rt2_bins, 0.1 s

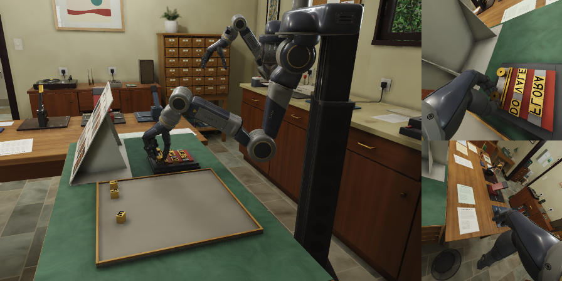R 340 -401 312, 0 0 -100, 97 -26 0, 96, tips 15 -12 123, 21 106 124, 4 106 125, -13 107 122, -28 104 102. L 511 168 50, -6 2 -100, -91 41 6, 17, tips 21 -31 124, 24 -64 126, 4 -61 124, -10 -43 56, -22 -42 51. Base. Camera 297 1156 446, 3 -95 -32, -100 -4 2

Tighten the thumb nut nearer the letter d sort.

0 128 128 128 128 128 128 0 128 128 128 128 128 128 128 128 128 128 128 128 128 128 128 128 128 128 128 127 129 250 131 136 131 129 122 131 128 125 130 128 128 128 128 128 128 128 128 128
